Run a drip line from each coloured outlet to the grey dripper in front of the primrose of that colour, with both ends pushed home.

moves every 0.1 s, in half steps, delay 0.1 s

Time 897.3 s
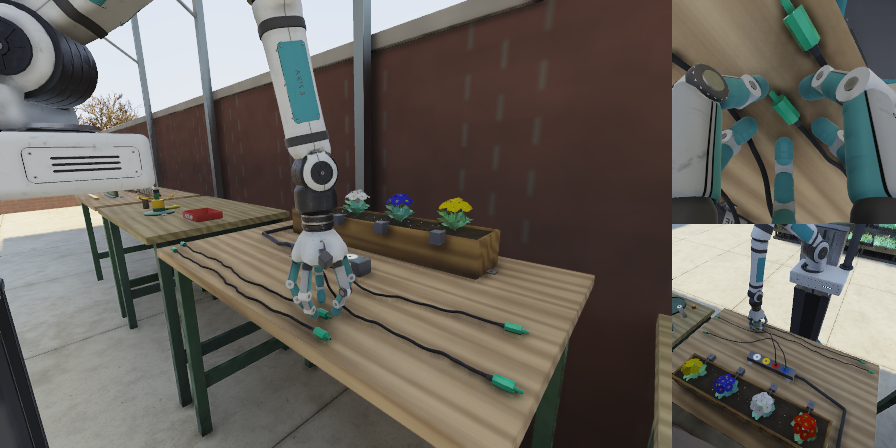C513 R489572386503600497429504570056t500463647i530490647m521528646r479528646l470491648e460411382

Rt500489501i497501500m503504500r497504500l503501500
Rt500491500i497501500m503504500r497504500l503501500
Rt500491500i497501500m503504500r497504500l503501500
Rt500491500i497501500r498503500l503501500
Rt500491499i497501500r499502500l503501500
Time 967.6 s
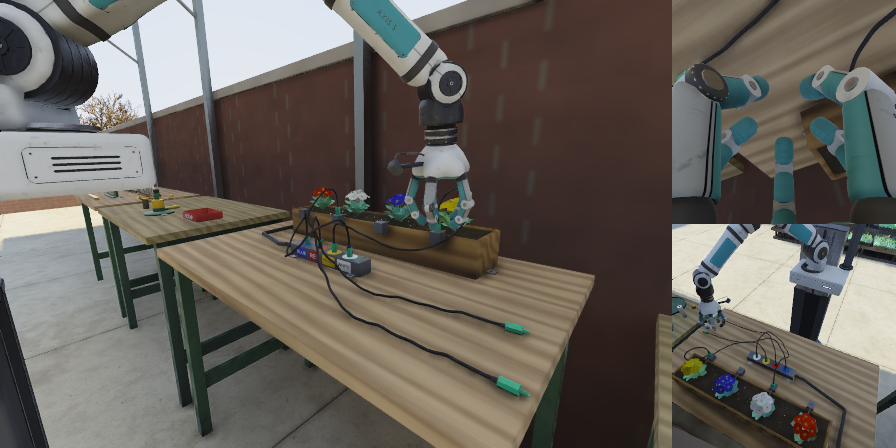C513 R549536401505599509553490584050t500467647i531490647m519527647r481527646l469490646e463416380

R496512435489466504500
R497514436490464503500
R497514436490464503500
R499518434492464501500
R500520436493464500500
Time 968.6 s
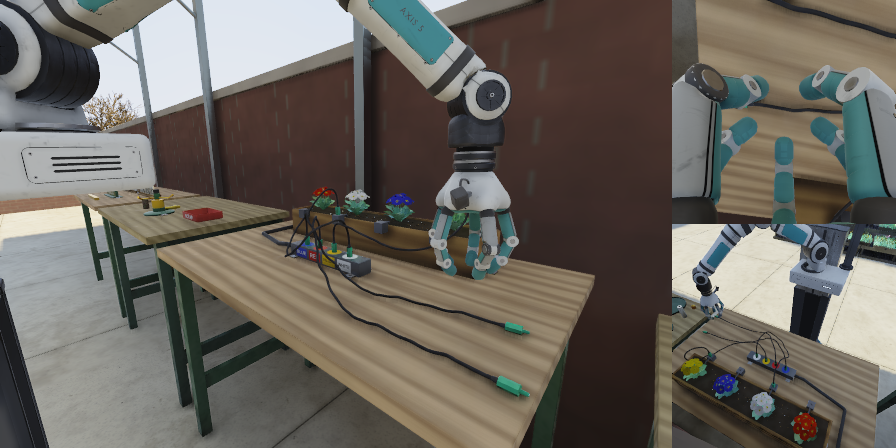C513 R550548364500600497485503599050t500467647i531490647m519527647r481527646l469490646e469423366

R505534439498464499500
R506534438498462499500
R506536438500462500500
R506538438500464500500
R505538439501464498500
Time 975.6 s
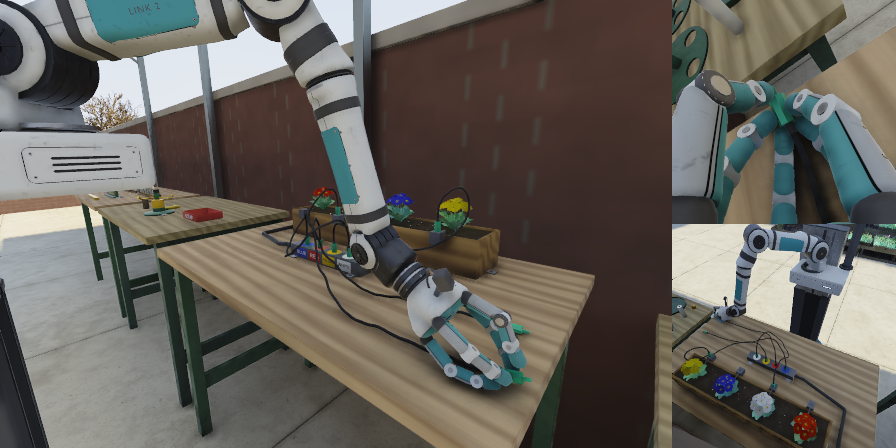C513 R551573339560552439463586536027t500474647i513497649m511515647r489515646l487496649e477445374

Rt500505500
Rt500505500
Rt500505500
R500496500t500505500
R500492500t500505500
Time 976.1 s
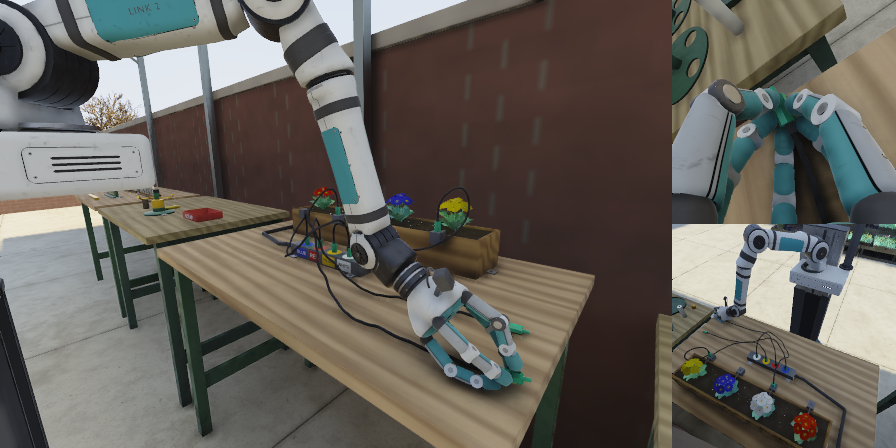C513 R551573339560552439463586536022t500482647i513497649m511515647r489515646l487496649e477445374

R497488500t500505500
R493478510505504504500t500505500
R489466519511506508500t500502499i492501496m499498499r501498499l508502496
R477454535515508513500t500507495i483504490m493490493r506491494l517505490
R464446546517512517500t500512492i476507484m488483488r512484489l524507484
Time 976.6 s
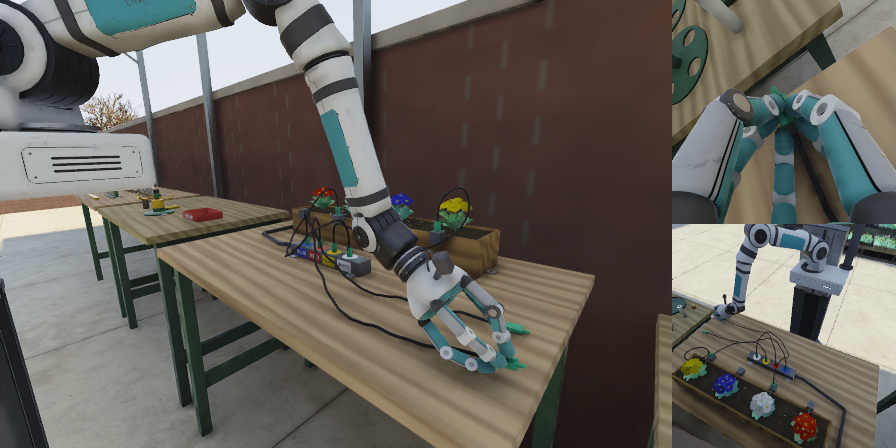C513 R549566343555559441460580544017t500487646i512497648m510515646r490515646l488497648e474435376

R451444553518512516500t500514491i472508480m486481485r513481486l528508480
R442446559517510515500
R435450561517510515500t500509494i476508483m488485489r511485489l525508482
R429452562518510513500t500505497i481506488m492490493r508490493l519506487
R427452563516510512500t500501500i487504493m495495497r504495497l514504492
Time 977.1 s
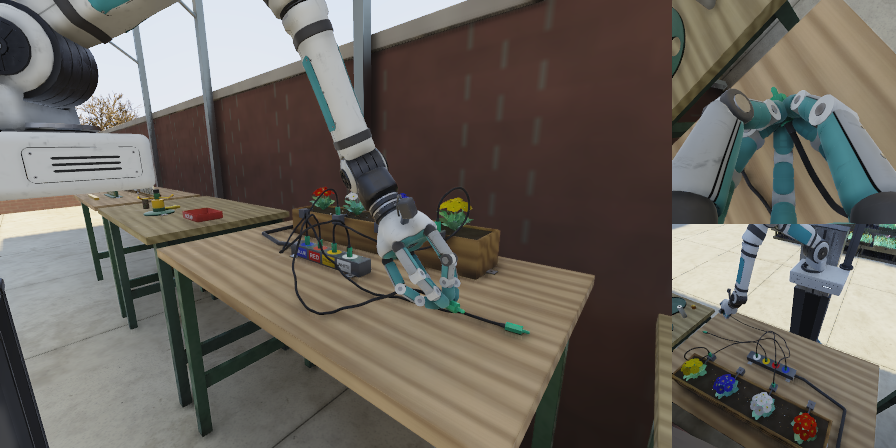C513 R533552360540575447455566560011t500491643i511496648m510512645r490512645l489497648e462414383

R425454564516510512500t500499501i489504494m497496498r503497498l511504494
R426458567516510512500
R426462570516510512500
R428466574518510513500t500502499i487504492m495494496r504494497l514504492
R429470577518510513500i485505491m494493495r505493496l515504491
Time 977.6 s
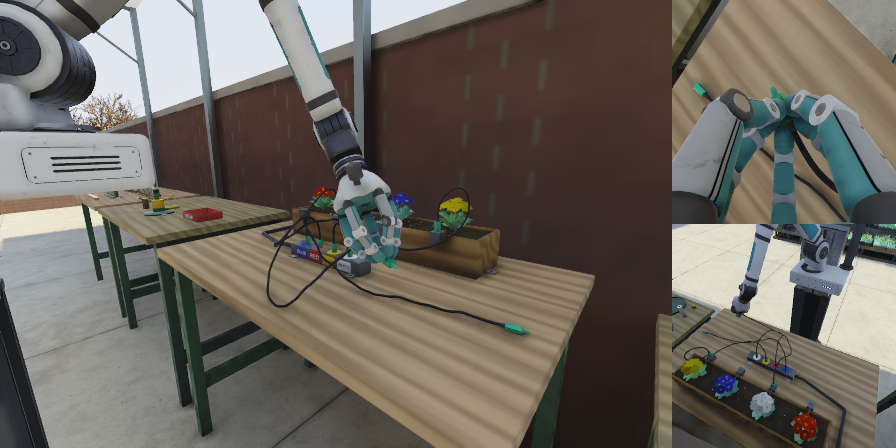C513 R512541379528586457455551573013t500490644i512496648m510513646r490513645l488497648e447400388

R429474577518510513500t500503498m493493495l516505491
R430476578519510511500
R432478579517508510500t500503498i484505490m493492495r506492495l517505490
R432480582517508510500t500504498i483506489m492491494r507491494l518505489
R432484582519510511500t500505497i481506488m492490493r507490493l519506488
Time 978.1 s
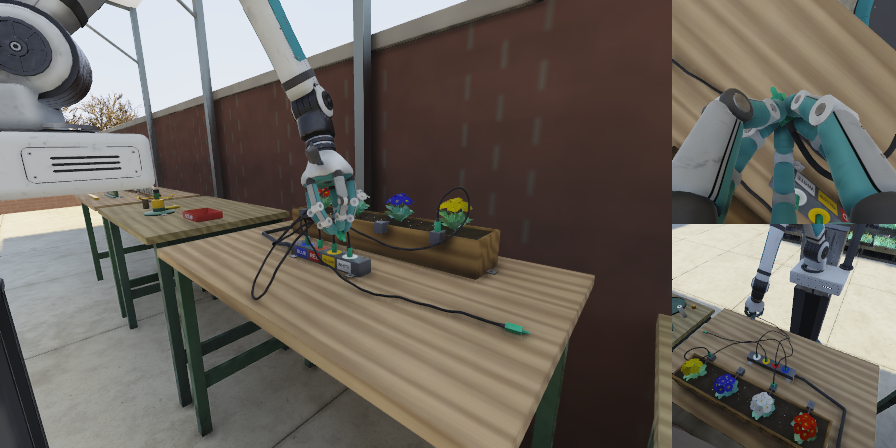C513 R493535402516594470457535584012t500491644i511496648m510512645r490513645l489496648e434392392

R434486583519510511500t500506497i480507488m491489493r508489493l520506488
R434486583520510510500t500504498i483506490m492491494r507491495l518506490
R434488583518510509500t500500501i488504493m496496497r503496497l512504493
R436490584518508509500i488504493r503496497
R436492587520508510500t500502499i487505492m495495496r504495496l514504492
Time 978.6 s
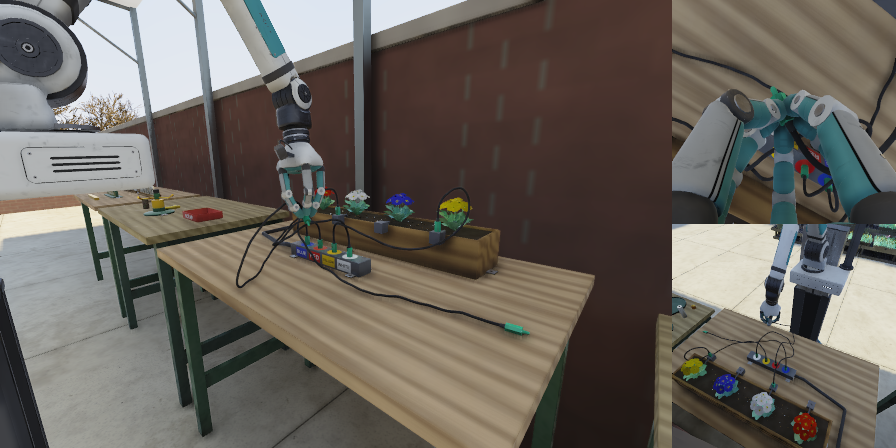C513 R475532426507599485463517591012t500490645i511496648m510512646r490513645l488497649e425388396

R439492587520510510500t500503498i485505491m494493495r505493496l515505491
R442492589521510508500i484505491m493492495r506492496l516505491
R444492590521510508500t500504498i483506490m492491494r506491495l518505490
R446494590520510507500t500503498i485505491m493493495r505493495l516505491
R451496593520510507500i483505490m493492495r506492495l517505490
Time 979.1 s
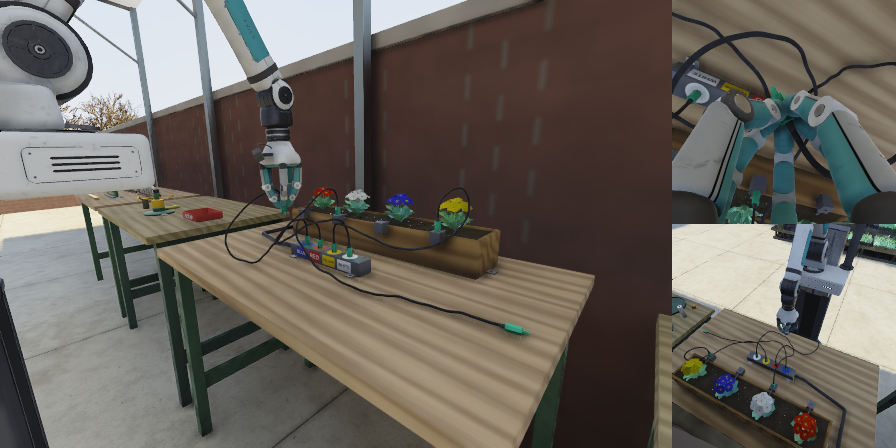C513 R459530452500600503471497596012t500491644i511496649m510512646r490513646l489497649e419388400

R456496597521510508500t500504498i482506489m492491494r507491494l518506489
R462496599522510507500t500505497i481506488m491490493r508490493l519506488
R469496599524510505500t500506497i480507487m491489492r508489493l521506487
R480498602524510505500t500503498i484505490m493492494r506492495l517505490
R490500604522510507500t500501500i488504493m495495497r504496497l513504493
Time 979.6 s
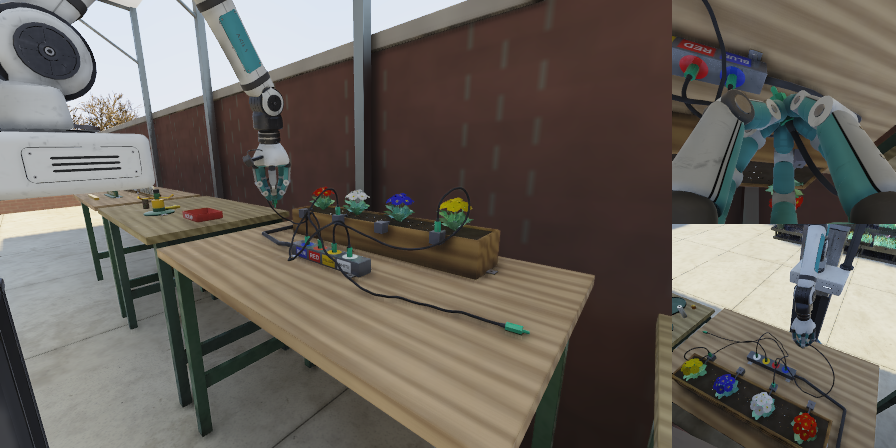C513 R449529481496597523481477595011t500491644i511496649m510512646r491512645l489497649e417392409

R506504604522508507500
R520506601522508504500i487504493r504495497
R528508600523510502500t500502499i485505492m494493496r505493496l515505492
R532510598522510504500t500503498i484505491m493492494r506492495l516505490
R534512592520508503500t500504498i483506490m492491494r507491495l518505490
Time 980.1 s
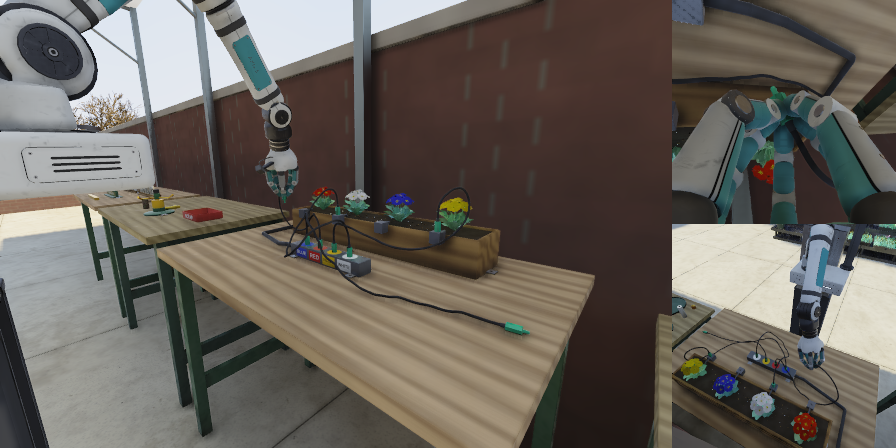C513 R454531510495591541490458590012t500491644i511496649m510512646r490513646l489497649e422402421

R534514589522508501500t500505497i482506489m492490493r507490494l519506488
R532518585523510502500t500506497i480506488m491489493r508490493l520506488
R530524577523510502500t500503498i483505490m493492494r506492495l517505490
R526524559520510500500t500501500i487504493m495495497r504495497l513504493
R519520541516508499500
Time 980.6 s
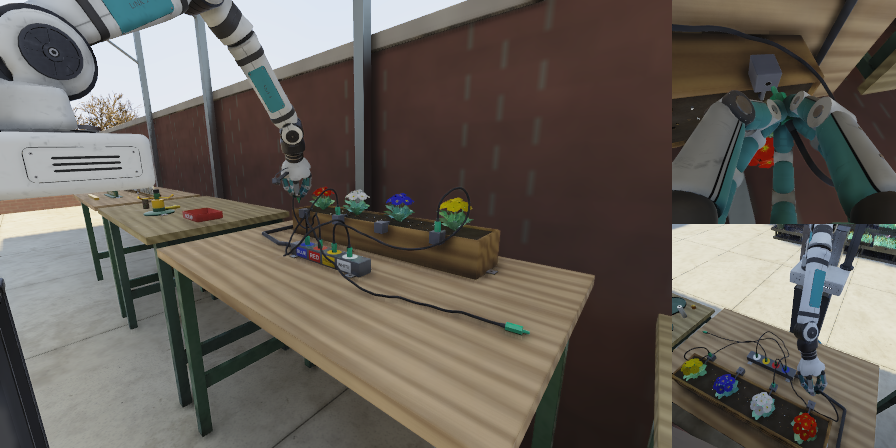C513 R463537532498582558498442582011t500491644i511496649m510512646r490512646l489496649e427416431

R511512523510504500500
Rt500503499i485505492m494493496r505494496l515505492
Rt500502499i486505493m494494496r505495497l514505492
Rl514505493
Rt500502499i485505493r505494497l515505493
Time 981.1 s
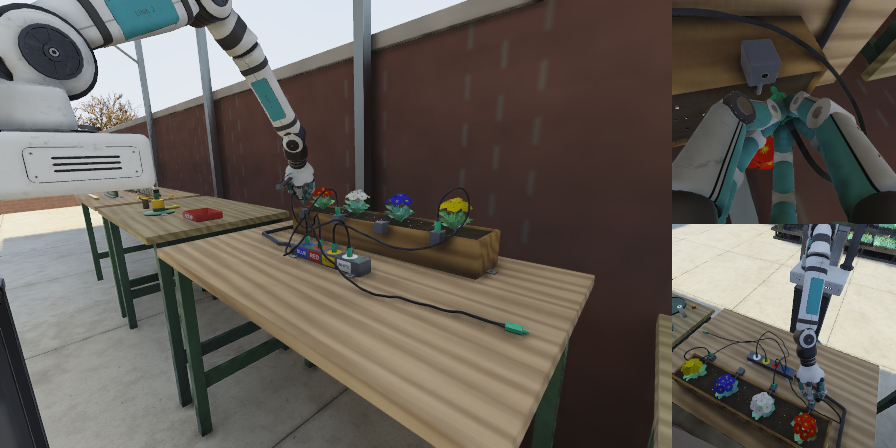C513 R464539536499579561500439579011t500491645i511496649m510512647r490513646l489497649e428419432

Rt500503498i484505492m493493495r506493495l517505492
Rt500504498i483506491m493491494r507492495l518505491
R501498496t500505498i481506490m492490494r507491494l519506490
Rt500505497i480506489m491490493r508490493l520506489
Rt500506496i478507488m490489492r509489492l522507488
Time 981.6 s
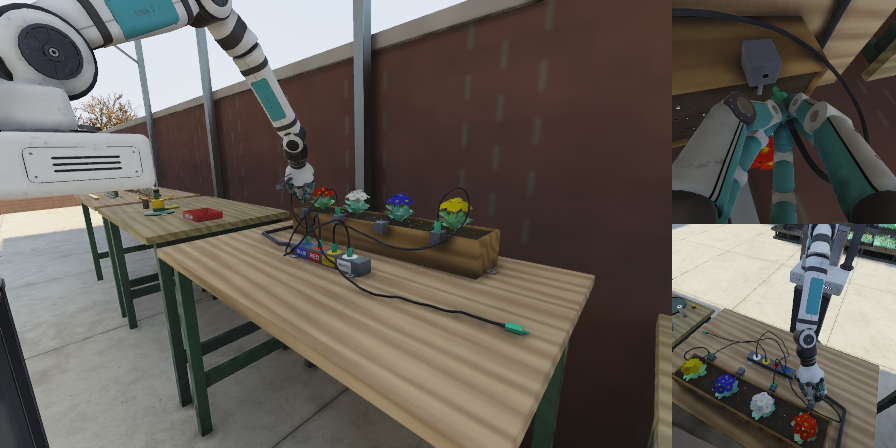C513 R464539535499579561500439579010t500492645i511497650m510512647r490512646l489497651e428419432

Rt500507496i476507487m490488491r510488492l524508487
Rt500508496i475508486m489487490r510488491l525508486
Rt500508495i474508484m488486489r511487490l526508484
Rt500509494i472509483m487485488r511486489l528509483
Ri471509482r512485488l530509482
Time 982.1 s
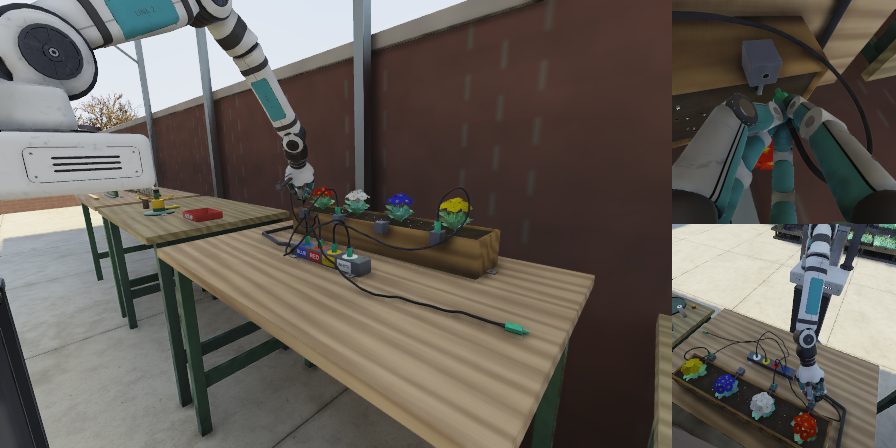C513 R464539535499579561500439579008t500493644i510497651m510511646r491511646l490497651e428419432

R501498496t500510494i470509481m486484487r513484488l531509481
R500500490490498503500t500511493i469510480m486483486r514483487l532510480
R503504485484496505500t500511492i467510478m485482485r514483485l533510478
R504506488t500512492i466511478r515482485l534511478
R502508494
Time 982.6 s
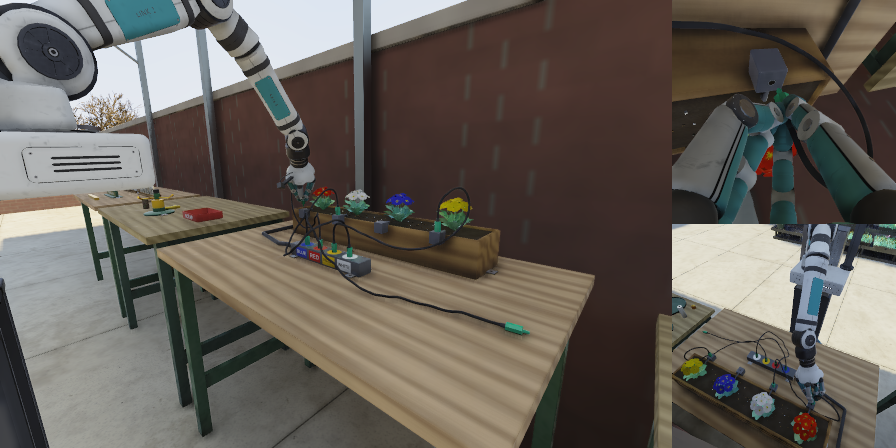C513 R465540534496583555499445583007t500494644i510497652m510510646r491510646l490497652e429420433

R502508501500500500500m484482484
R502508507l535511477
R502510504i466511477
R501512498
R500524497m484481484
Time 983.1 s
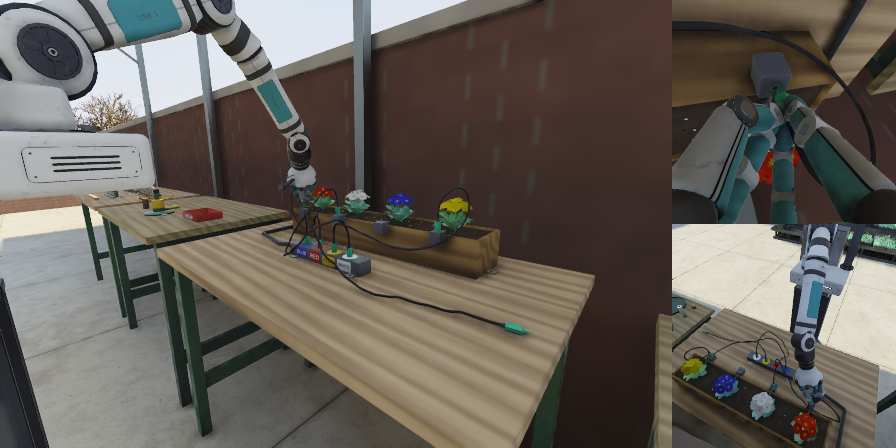C513 R465542535496583555499445583007t500494644i510498652m510511646r491511646l490498652e430422434

R500534500
R498544499497500500500r515481484
R497552500
R497554500
Rt500507495i471506483m487482487r513483487l529506483
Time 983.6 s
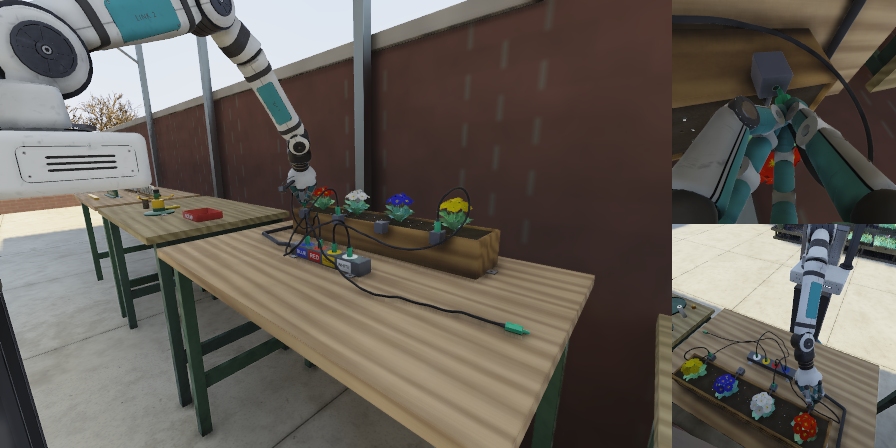C513 R465542535497582557499443582009t500496643i510500651m510513647r490513647l491500651e430424435

R497542498t500502498i477504488m490487491r509487491l523504488
R497532498t500498501i484501493m494491496r506492496l516502493
R497530498
Rm494491495r506491495
hold
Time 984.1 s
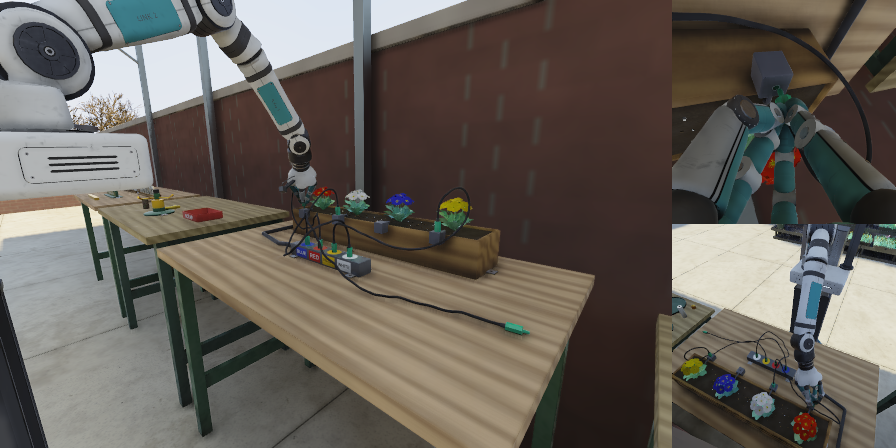C513 R465542535497582557499443582012t500494644i510500651m510515648r490515648l491500651e430423434

R503500500500500500500i484502493
hold
hold
Rt500501499
hold
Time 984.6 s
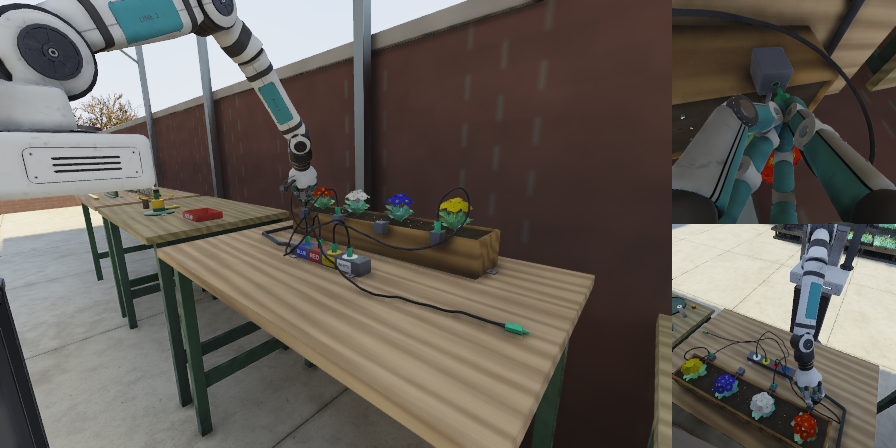C513 R466542536497582557499443582010t500493644i510499651m510513647r490513647l491499651e430422434

hold
hold
R500498497
R500494497
R499492494
R497488490t500502499i483504492m492491495r507492495l517504492
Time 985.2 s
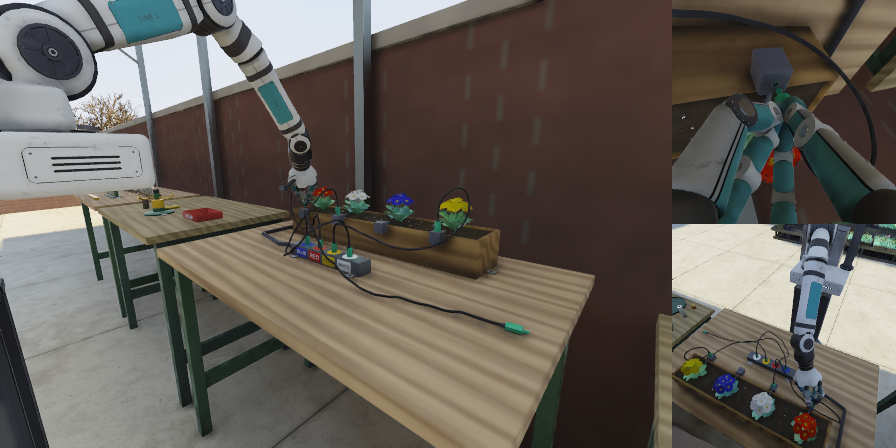C513 R466542536497583556499444583010t500493644i510498652m510512647r490512647l491498651e430422434

R497490488t500503498i481505491m492490494r508491494l519505491
R498494489t500504498i480505490m491490493r508490493l520505490
Rt500505497i478506488m490489492r509489492l522506488
Rt500506497i477507488m489488492r510488492l523506488
Rt500507496i476507487m489487491r511488491l524507487
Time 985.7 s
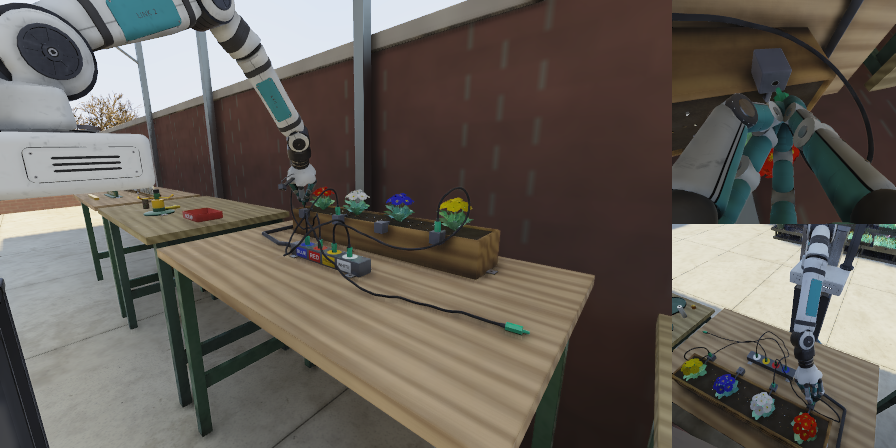C513 R465541534497582556499443583009t500493644i509498652m510511647r490511647l491498652e429420433

Ri474507486m488486490r511487490l526507486
R498498496t500508495i473508484m487485488r512486489l527508484
R496500492t500509494i472508483r513485488l529508483
R495502489t500510494i471509482m486484487r514484487l530509482
R499502494t500510493i469509481m485483486r514483486l531509481
R503502500t500511493i468510480m485482485r515482485l532509480
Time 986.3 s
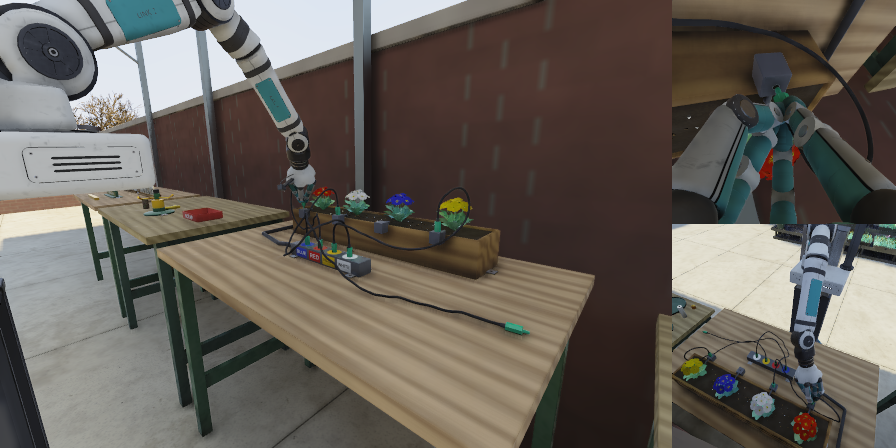C513 R464541533497583556499444583008t500494644i509498651m510511647r490511647l491498651e429420433

R502504501t500512492i467510478m484481483r515481484l533510478
R501504498i466510478m484480483r516481484l534510478
R500504497
R500506497
hold
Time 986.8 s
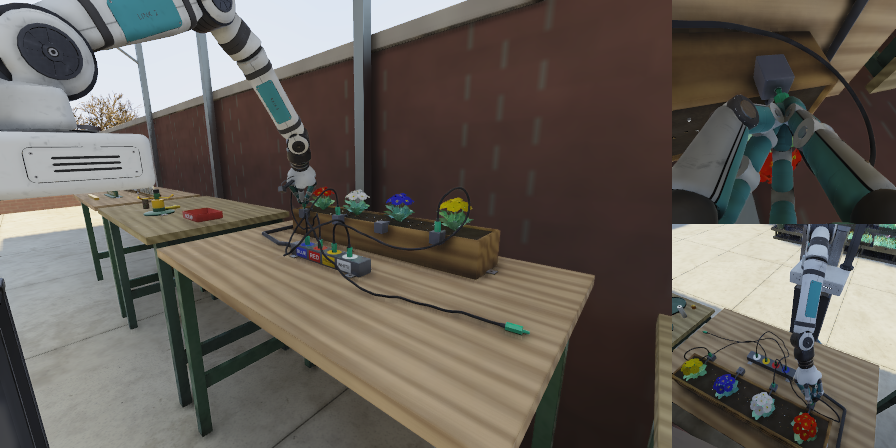C513 R465542534497582557499443582008t500494644i509498651m510511647r490511647l491498651e430421433

hold
hold
hold
hold
hold
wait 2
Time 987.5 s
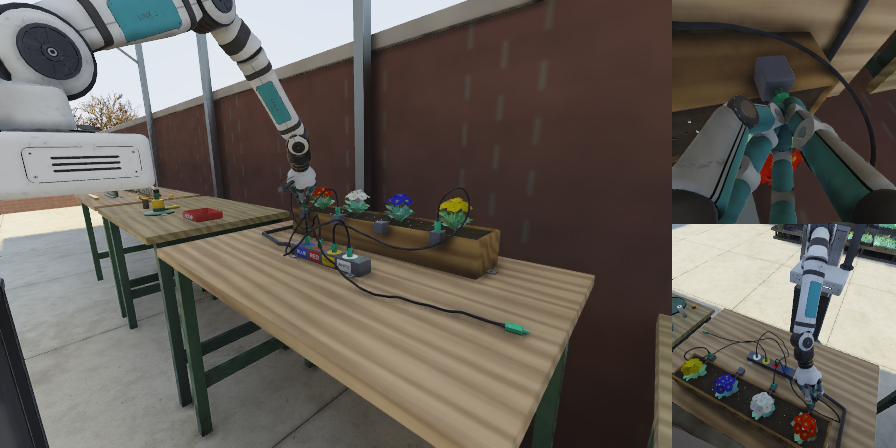C513 R465543534497582557499443582008t500495644i509498651m510511647r490511647l491498651e430421433

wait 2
Rt500509494i471508482m486484486r514484487l530508482
Rt500502498i481505490m491491493r508492493l519505490
Rt500498500i489503495m495496497r505497497l511503495
Rt500498500
Ri489504495
Rt500499500
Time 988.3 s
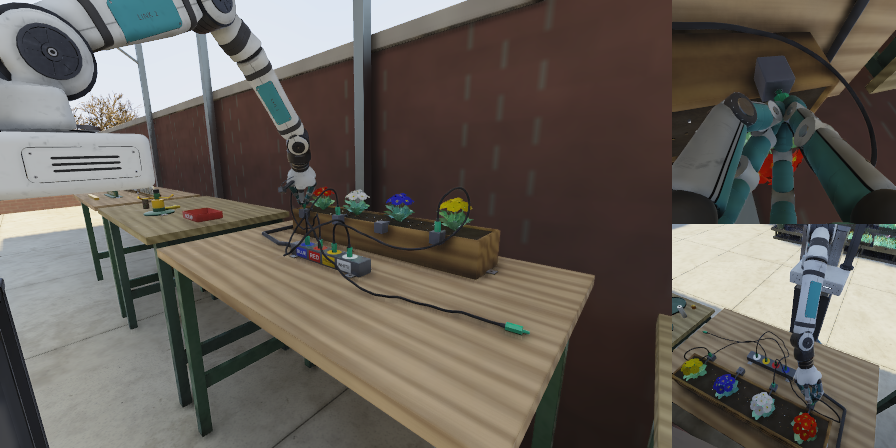C513 R465543534497582557499443582010t500492644i510498652m511511647r490512647l490498652e430421433

R498506499497500500500t500505497i479507489m490489492r509489492l521506489
R497510500490500500500t500511493i469510481m485482485r514482486l531509481
R499516502488500499500t500513492i466510478m483480483r516480484l534510478
R499522502r516480483
R497530498l534509478
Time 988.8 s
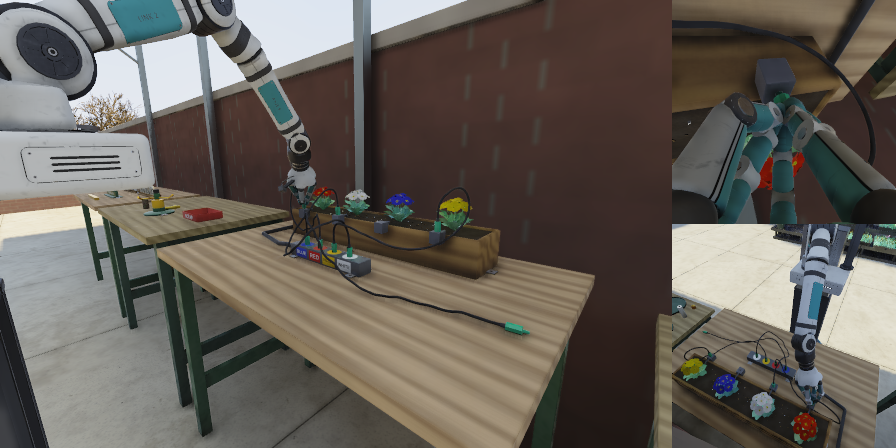C513 R465544534497585552499447585009t500495643i508499651m510512647r489512647l491499651e430423435

R497538498t500511493
R497540498
R499536502t500505496i476506486m488485489r512486489l524506486
R499530502t500498500i487503494m493493495r506494496l513503494
R497518500t500497501i490502495m495495497r505496497l510502495
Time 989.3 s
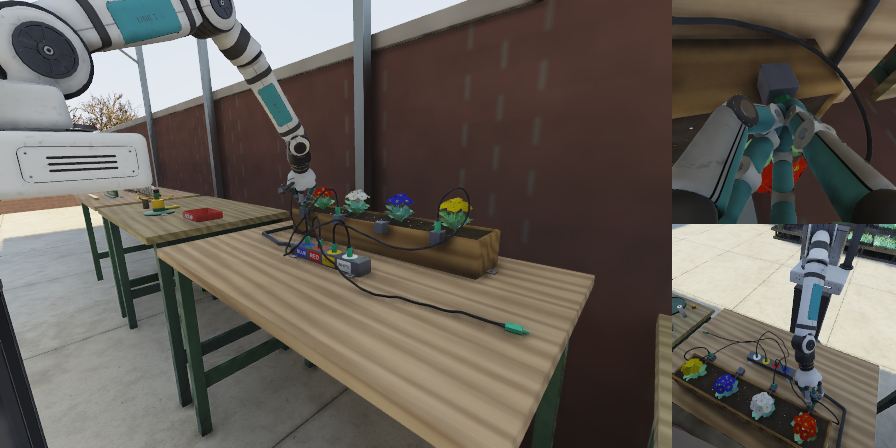C513 R465545534497584553499446584010t500495643i509500651m511512647r490512647l491500651e430424435

R497508500t500497501
R497500500r505495497l510503495
R499496502
R500496500i490504495
R498496499m494495497
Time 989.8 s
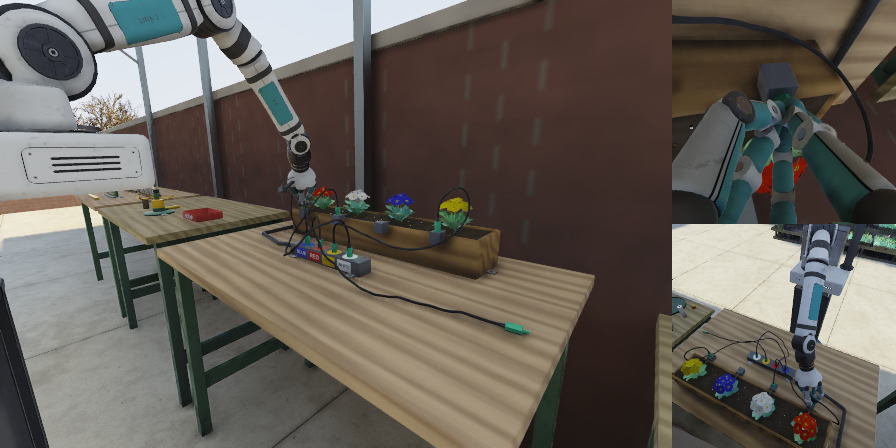C513 R465544534497586552499448586011t500492644i509499651m511512647r489512647l491499651e429423435

Ri490504496
Rl509504496
Rt500498500
hold
hold
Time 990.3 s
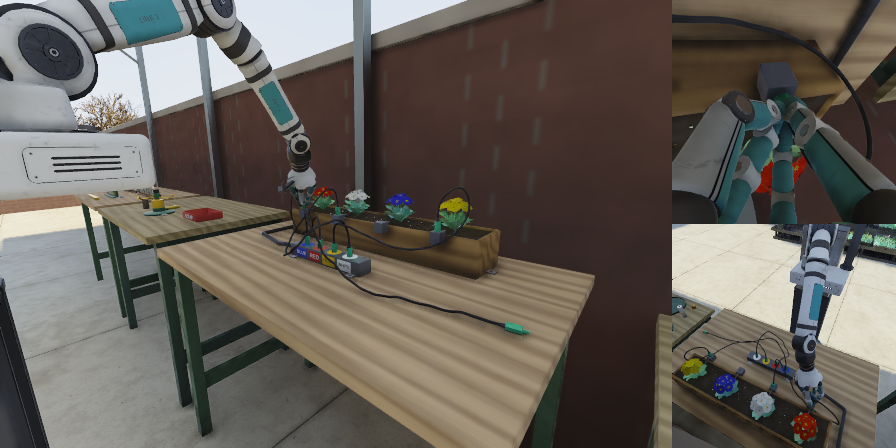C513 R465544534497586552499448586012t500491643i509498651m510512647r489512647l491498651e429423435

Ri490505495
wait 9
Ri490504495
hold
hold
hold
hold
Rl510505495
hold
hold
hold
R500500497
Rt500494502i497502499m498500498r502501499l503502499
R500502497t500483502i512497499m504509499r496509499l488497499
Rt500476502i523493497m508514499r492514500l477494497
